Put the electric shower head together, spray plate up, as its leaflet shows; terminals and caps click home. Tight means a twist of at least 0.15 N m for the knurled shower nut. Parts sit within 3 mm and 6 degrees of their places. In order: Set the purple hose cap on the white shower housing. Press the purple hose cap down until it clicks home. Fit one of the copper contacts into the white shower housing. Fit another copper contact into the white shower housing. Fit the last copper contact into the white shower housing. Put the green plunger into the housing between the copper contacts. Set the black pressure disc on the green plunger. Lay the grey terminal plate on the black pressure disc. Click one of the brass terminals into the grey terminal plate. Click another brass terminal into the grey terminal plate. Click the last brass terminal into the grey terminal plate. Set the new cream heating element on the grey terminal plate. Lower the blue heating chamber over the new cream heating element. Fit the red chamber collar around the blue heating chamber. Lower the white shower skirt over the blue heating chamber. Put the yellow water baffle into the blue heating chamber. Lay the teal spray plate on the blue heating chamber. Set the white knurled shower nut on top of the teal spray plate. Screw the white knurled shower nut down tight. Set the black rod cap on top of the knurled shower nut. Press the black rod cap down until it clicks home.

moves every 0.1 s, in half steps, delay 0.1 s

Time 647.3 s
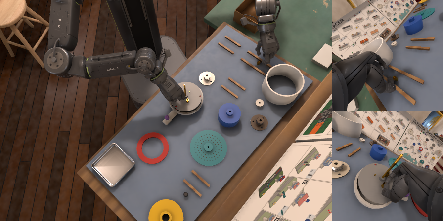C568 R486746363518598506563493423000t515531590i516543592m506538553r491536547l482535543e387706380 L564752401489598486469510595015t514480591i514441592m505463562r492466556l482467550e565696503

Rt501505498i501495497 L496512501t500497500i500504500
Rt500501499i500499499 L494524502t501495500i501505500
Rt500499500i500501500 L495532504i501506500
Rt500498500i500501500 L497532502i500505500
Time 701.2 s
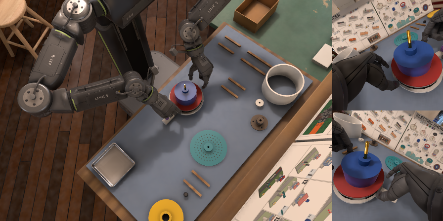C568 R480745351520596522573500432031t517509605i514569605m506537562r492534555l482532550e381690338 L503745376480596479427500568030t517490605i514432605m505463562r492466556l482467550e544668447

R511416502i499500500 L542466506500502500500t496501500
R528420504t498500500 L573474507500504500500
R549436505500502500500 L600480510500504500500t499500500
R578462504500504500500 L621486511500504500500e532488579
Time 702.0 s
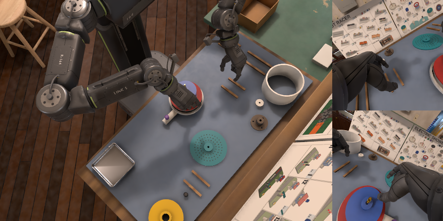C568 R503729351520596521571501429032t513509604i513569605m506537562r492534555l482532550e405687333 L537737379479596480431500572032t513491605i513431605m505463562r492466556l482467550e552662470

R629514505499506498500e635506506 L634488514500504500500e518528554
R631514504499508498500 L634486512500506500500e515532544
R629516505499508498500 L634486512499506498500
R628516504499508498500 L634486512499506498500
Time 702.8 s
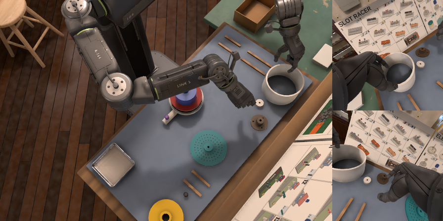C568 R546734353521596520566501425032t513509604i513569605m506537562r492534555l482532550e444689342 L581733383477595481435499576032t513491605i513431605m505463562r492466556l482467550e556671480

R607522532e606510580 L576514508499504498500
R581520537 L546528505
R553514533 L524534502
R526508521 L506526501
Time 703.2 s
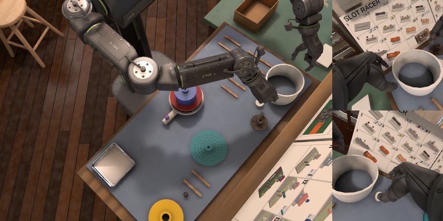C568 R565738359522596519564501423032t513509604i513569605m506537562r492534555l482532550e464691357 L595737385477595481436500577032t513491605i513431605m505463562r492466556l482467550e556679477

hold
L494502499
hold
hold
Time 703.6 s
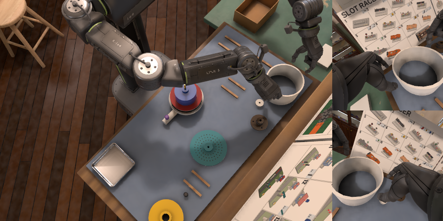C568 R566739360523596519564500423032t513509604i513569605m506537562r492534555l482532550e465692359 L595739385477595481436500577032t513491605i513431605m505463562r492466556l482467550e556681476

hold
hold
hold
R496498498 L494496499
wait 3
R496508501 L496506501
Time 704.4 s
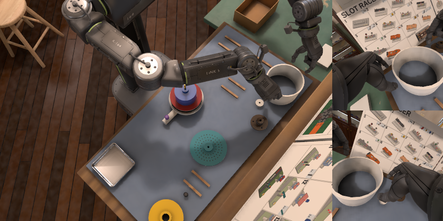C568 R566739360523596519564500423032t513509604i513569605m506537562r492534555l482532550e465692359 L595739385477595481436500577032t513491605i513431605m505463562r492466556l482467550e556680476

R496516501500502500500 L496516501502500499500
R496526501 L496526501
R496528501 L494528499
R498526501 L494524499
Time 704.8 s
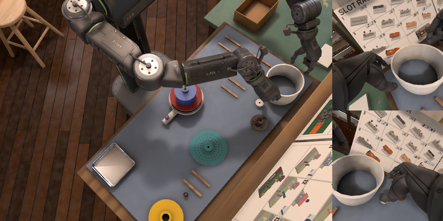C568 R566743360523596519563500423032t513509604i513569605m506537562r492534555l482532550e465694360 L595743385477596482436500577032t513491605i513431605m505463562r492466556l482467550e556682475

R501518504 L493516498
R504510509 L489510496
R508504511 L486504491
R508500511500500500500 L484500489e499496486
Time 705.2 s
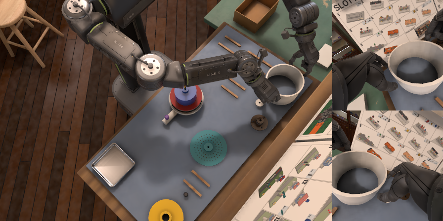C568 R567745361523596519563500423032t513509604i513569605m506537562r492534555l482532550e466695361 L594745384477596482436500577032t513491605i513431605m505463562r492466556l482467550e556683475

R507498510 L486498491e498496487
R505496506 L488496494e499498488
R502494506 L489494496e499498488
R498482504 L489482496
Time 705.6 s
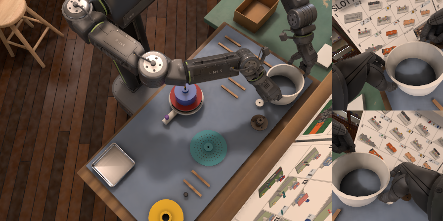C568 R568745362522596518563500423032t511509604i512570605m506537562r492534555l482532550e468695363 L593745383478596482436500577032t511491604i512430605m505463562r492466556l482467550e556682474

R492468503t502501500 L485466496
R478456501t503501500 L470456497
R460452500500498500500 L452452496t503500500
R435450497500496500500t504501501i502499501e451474445 L428452494500498500500
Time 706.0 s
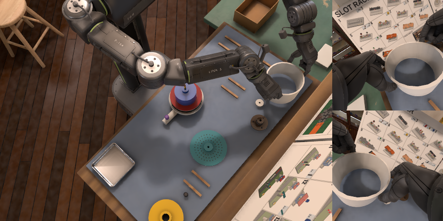C568 R566739362522596518563500422032t510509604i511570605m506537562r492534555l482532550e465693359 L590739382478596482436500577032t511491604i511430605m505463562r492466556l482467550e556678475

R414450495e432470433 L407450493t504500500i502501500
R400450493500494500500t505501501e417470430 L393448491500496500500
R394450492t504501500i502499500e411474435 L386448491i502502500
R394448492503494500500t502506500i501495500l500500499e412476443 L384448492500496500500t504500500i502502500
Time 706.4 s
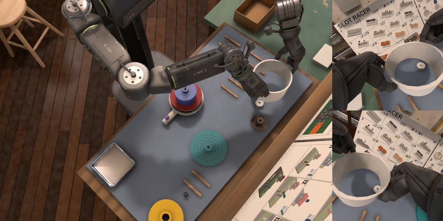C568 R552732360522596518565499424032t511509605i512570606m506537562r492534555l482532550e456689350 L576732381479596481434500575032t511491604i512430605m505463562r492466556l482467550e555670478

R395450494503494500500t502510499i501490499m500500497r500500498l500500498e410478450 L384450492
R395448494501494502500t503512499i502488499l501500498e409474456 L384448492501496502500t505499500i503501500
R392448494501494502500t503510499i502490499r500500498l501500498 L384448492
R392448494501494502500t503506500i502494500m500500497r500500498l501500498 L384448492500496503500
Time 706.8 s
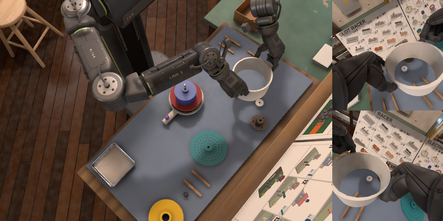C568 R532723358522596519567500426029t510511604i511569605m506537559r492534553l483532548e435683338 L555723379479596481432500573032t512492604i513430605m505463562r492466556l482467550e552658478

R392448494501494502500t503504500i502496500r500500498l500500498e401464475 L383448491t504499501i502502501
R394448495500494500500t503502500i502497500m500500497r500500498e401456482 L384448492500496500500e474454469
R394448495501494502500t503501500i502498500m500500499r500501498l500501499e399460489 L384448492e471452464
R394448495501494502500i502499500m500500501r500501500l500501500e398472494 L384448492500496500500t504498500e468452461
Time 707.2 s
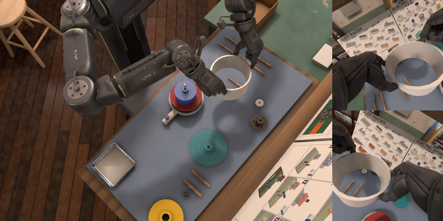C568 R516715356522596520569499427030t509510604i511570605m506537556r492534551l483533546e422679335 L539715378480596480430500572033t512492605i513430606m505463562r492466556l482467550e550653475

R395450494501494502500t504500500m500500502l500501501e397482500 L384450492t502497500i501503500e466454458
R395450494500494500500i502499500m500500503r500500502e395486507 L384448492498496501500t501492499i501508499m500500498r500500498l500500499e462454456
R398452494500494500500l500500502 L387450493t501488499i501512499m500500497l501500498e456454455
R405462497501494502500t503500500m500500502r500499502 L395462494500496500500t501490499i501510499r500500497
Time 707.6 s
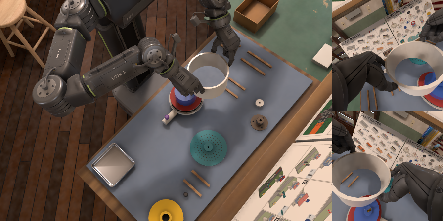C568 R498707353521596520571499429031t509509604i511570605m506537559r492535552l482534547e403675334 L520706376480596479428500570031t511490605i512431605m505463561r492466555l482467549e544645469

R415478497501494502500i501500500 L406478495t502494500i501507500m500500497l501500498
R434504499 L425504497t503494500i502507500r500500498l500500498
R451530502m500500501l500500501 L445530497500500503500t503495500i502506500m500500497r500500498
R471562504r500500501 L467562500t503496500i502505500l500499499
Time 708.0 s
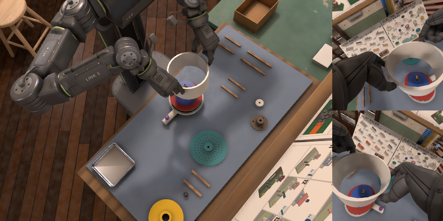C568 R483705352520596521572500431032t509509604i511570605m506537560r492534553l482533548e385676337 L504705375481596479427500568029t510489604i511432605m505463557r492466552l482467546e537639459

R485588504 L483588500t503497500i502504500m500501500r499499499l500499500e501536454
R495602506 L491602502t503498500m500500502r499499501
R498602507 L494602502i502503500m500500503l500500502
R499584506 L494584502i501503500r500500502
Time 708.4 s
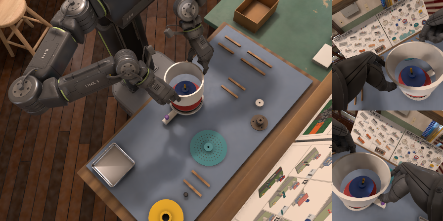C568 R481719351520596521573500431032t509509604i511571605m506537561r492534554l482533549e382680338 L502719374480596480427499568030t510490604i511432605m505463558r491466551l482466546e537644454

R499562506 L496562501t502498500m500500502
R500536507m500500501 L497534502i501503500l500500501
L497514502m500500501r500500501
Lm500500501
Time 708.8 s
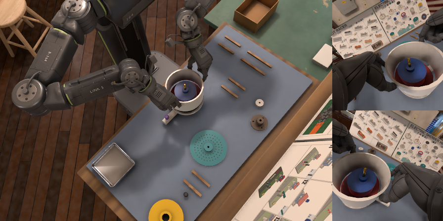C568 R481729351520596521573500431032t509509604i511571605m506537561r492534554l482533549e381684338 L502729374480596480427499568030t510490604i511432605m505463560r492466553l482467548e539651449

hold
Ll501501501
L498500501t503499500
R504504505 L500506500e496500495
R505510506 L501512502r500500501
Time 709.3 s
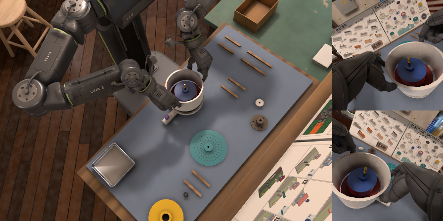C568 R481730352520596521573500431032t509509604i511571605m506537562r492534554l482533549e381685338 L502729374480596480427499568030t510490604i511431605m505463561r492466554l482467549e539652449

R505516506 L501514502i502502500
R503518508 L500516503
R502522506 L498520501
R500524507 L497524502
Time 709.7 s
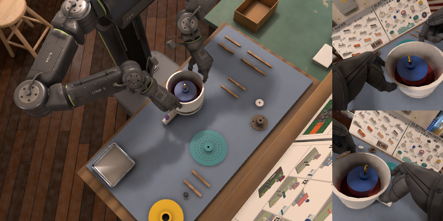C568 R481733352520596521573500431032t509509604i511571605m506537562r492534554l482533549e382686338 L502733375480596480427499568031t510490604i511431605m505463561r492466555l482467549e539653448

R501524504 L497524502
R502520506 L498520501
R502512506 L498512501
hold
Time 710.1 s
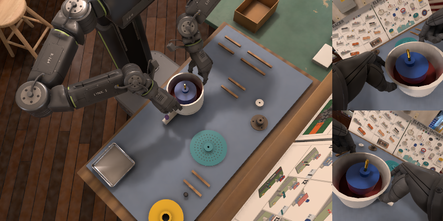C568 R481737352520596521573500431032t509509604i511571605m506537562r492534554l482533549e383687338 L502737375480596480427499568031t510490604i511431605m505463561r492466555l482467549e540656447

hold
hold
R496498501t504499501i502500501 L501498504m500500501
R492498496t504497501i502502501r500500501l500499501 L504498509t502500500i501500500
R490496493t503494500i501505500m500500501 L510496513t502502500i501498500m500500501l500500501
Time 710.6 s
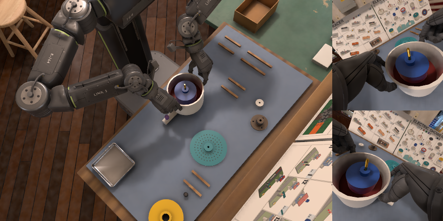C568 R481737351520596521573500431034t511508605i512571605m506537562r492534555l482533549e382687338 L503737375480596479427499568030t511490604i512431605m505463562r492466555l482467549e540657447

R488494491t501494500i500505500 L512492516t501503500i500497500r500500501
R491484494t500496500 L510480513e502482516
R495472496 L508468511i500499500
R497454500 L515462516
